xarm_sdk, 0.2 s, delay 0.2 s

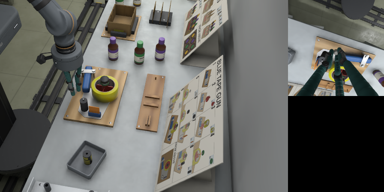R 485 -139 74, 1 0 -100, -87 49 -1, 17. Camera 816 -859 899, -6 67 -74, 99 15 6
arm.set_servo_cartesian([484.8, -138.7, 73.7, -179.3, 0.5, -119.0])
arm.set_gripper_position(111)

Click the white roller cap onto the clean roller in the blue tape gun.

arm.set_servo_cartesian([516.9, -162.1, 115.5, -179.6, 0.3, -119.0])
arm.set_gripper_position(0)
